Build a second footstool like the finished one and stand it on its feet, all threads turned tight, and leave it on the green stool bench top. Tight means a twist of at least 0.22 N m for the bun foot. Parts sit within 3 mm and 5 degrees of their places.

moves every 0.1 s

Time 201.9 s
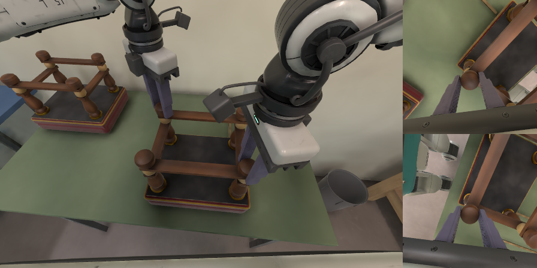C552 R523583286500600500485500599041e588481271 L472583331500600500570500428040e408521292

hold
hold
hold
hold
hold
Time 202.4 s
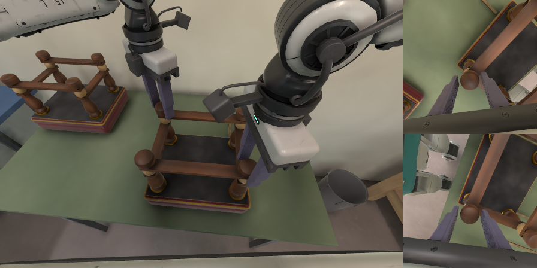C552 R523583286500600500485500599052e587481271 L472583331500600500570500428051e408521292

R500500500500497500500 L500500500500498500500
R500500500500486500500 L500500500500486500500
R500500500500473500500 L500500500500472500500
R500500500500458500500 L500500500500458500500
R500500500500446500500 L500500500500447500500e501493499
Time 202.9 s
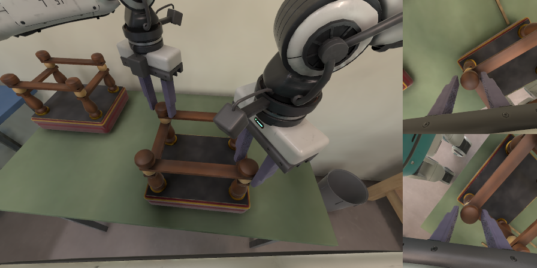C552 R523583286500600500457500590052e590485274 L472583331500600500588500452051e408521292

R500500500500442500500 L500500500500442500500
R500500500500441500500e508517510 L500500500500441500500
R500500500500441500500 L500500500500441500500
R500500500500441500500 L500500500500441500500
R500501500500441500500e506515508 L500500500500441500500e501491498
